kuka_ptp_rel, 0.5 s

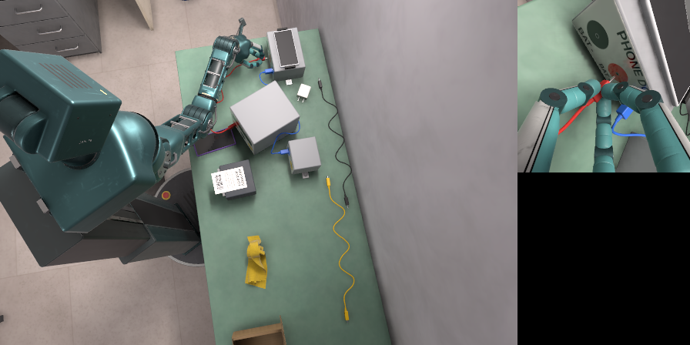R joints -35 28 69 2 -60 107, 594 256 56, 59 -30 -75, -4 -94 34, 6, tips 0 -13 155, 5 3 151, -12 7 155. Torso joints 706. Base. Camera 177 -294 1253, 12 16 -98, 80 -60 0

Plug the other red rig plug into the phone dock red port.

PTP_REL {A1 0.44, A2 0.66, A3 -1.25, A4 0.33, A5 0.22, A6 0.11}
GRIP(0.0)
